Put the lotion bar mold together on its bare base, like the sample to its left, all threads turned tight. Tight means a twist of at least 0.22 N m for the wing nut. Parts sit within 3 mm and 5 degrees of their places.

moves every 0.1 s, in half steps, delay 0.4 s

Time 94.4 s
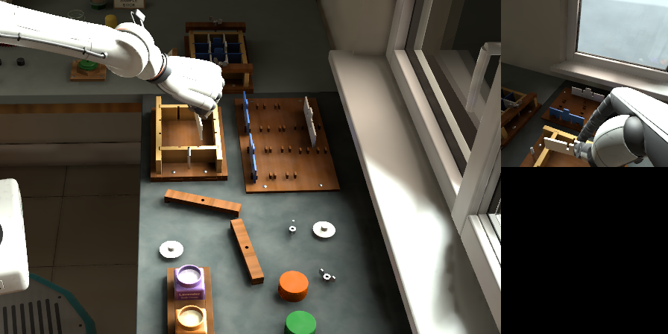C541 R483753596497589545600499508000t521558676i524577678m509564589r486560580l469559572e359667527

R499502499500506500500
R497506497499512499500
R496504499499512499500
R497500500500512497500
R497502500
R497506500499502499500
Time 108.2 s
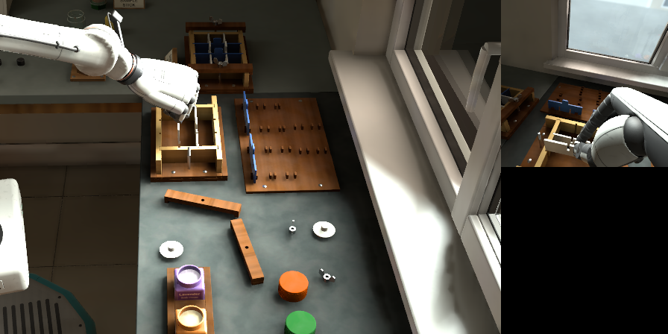C541 R472756595504590544600497496000t522557676i524576678m509564589r485561580l469560572e347669522

R500504500503500500500
R500504497506500500500
R500504494506500500500
R500502494506500500500
R500502494
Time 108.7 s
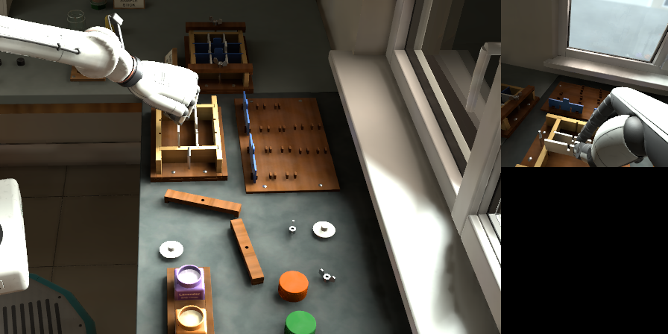C541 R472758596504589545600498496000t522557676i524576678m509564589r485561580l469560572e348669522

hold
R500500497t504516495
hold
hold
hold
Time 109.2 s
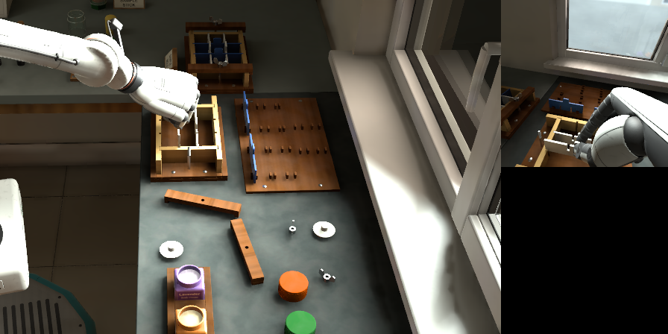C541 R472758595504588548600498496000t522557676i524576678m509564589r485561580l469560572e347669522

R500508500
R499520499
R499524499
R499522499
R499522499
R501518499
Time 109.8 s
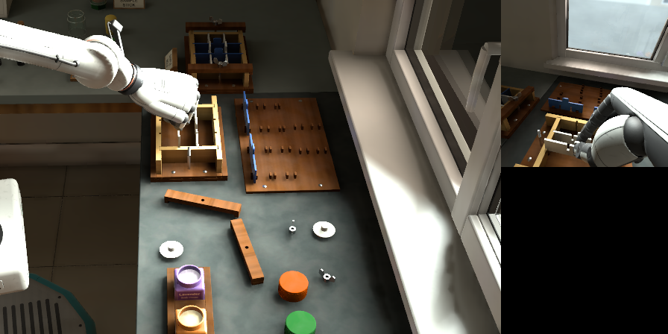C541 R472761595504588548600498496000t522557676i524577678m509564589r485561580l469560572e348669523

R501514499
R499512499
R499508499
hold
hold
